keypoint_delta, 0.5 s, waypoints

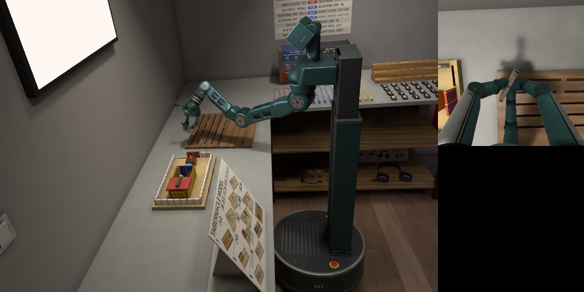R -273 875 1829, -35 93 9, 61 15 78, 3, tips 0 -14 152, 7 4 149, -7 4 152. Base. Camera 992, -6 48 87, 99 11 0

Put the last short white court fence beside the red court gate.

R469524393509502469489499469t500509496i496494497m506493496 B500500500
